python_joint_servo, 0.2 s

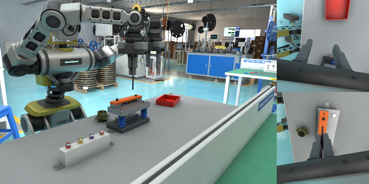R joints 132 -10 -122 57 -34 87 124, 456 67 1019, 0 0 -100, 95 32 0, 5. L joints 141 63 -116 105 -63 104 -49, 375 310 1022, 0 0 -100, 100 0 0, 50. Torso joints 284. Base. Camera 1033 -564 1143, -63 74 -24, 75 66 2
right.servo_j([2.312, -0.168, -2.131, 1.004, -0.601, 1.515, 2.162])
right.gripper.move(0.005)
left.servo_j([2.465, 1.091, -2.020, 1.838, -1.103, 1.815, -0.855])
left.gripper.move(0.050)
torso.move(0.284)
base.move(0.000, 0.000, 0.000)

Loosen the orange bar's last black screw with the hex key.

right.servo_j([2.324, -0.221, -2.176, 0.955, -0.543, 1.514, 2.631])
right.gripper.move(0.000)
left.servo_j([2.465, 1.093, -2.021, 1.839, -1.103, 1.814, -0.855])
